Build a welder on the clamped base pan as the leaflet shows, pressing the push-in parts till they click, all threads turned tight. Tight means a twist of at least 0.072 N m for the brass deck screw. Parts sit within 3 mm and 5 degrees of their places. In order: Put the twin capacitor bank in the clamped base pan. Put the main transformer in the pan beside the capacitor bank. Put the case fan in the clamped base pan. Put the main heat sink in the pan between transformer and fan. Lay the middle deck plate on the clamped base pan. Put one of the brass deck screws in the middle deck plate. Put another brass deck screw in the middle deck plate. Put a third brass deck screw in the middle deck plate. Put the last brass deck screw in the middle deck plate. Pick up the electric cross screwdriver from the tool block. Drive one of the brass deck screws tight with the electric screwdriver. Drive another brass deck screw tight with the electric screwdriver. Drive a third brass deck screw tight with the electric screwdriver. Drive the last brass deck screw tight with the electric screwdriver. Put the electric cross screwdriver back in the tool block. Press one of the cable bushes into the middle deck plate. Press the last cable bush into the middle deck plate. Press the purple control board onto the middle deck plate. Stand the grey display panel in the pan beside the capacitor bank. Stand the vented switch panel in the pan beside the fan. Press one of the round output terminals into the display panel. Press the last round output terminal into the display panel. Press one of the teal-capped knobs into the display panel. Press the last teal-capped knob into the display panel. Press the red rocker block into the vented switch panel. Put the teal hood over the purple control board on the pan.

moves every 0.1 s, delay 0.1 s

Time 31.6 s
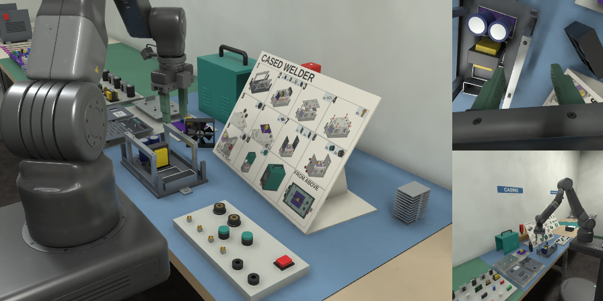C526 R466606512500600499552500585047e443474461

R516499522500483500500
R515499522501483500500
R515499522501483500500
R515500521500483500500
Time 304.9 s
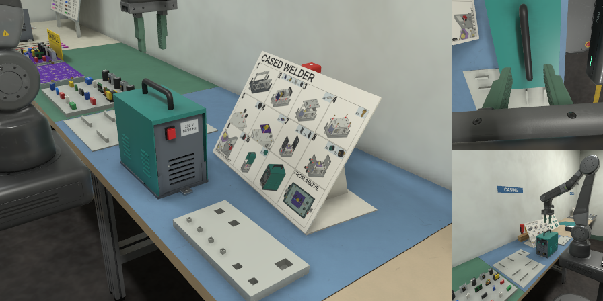C526 R457558493500600500418500443038e385455458

done
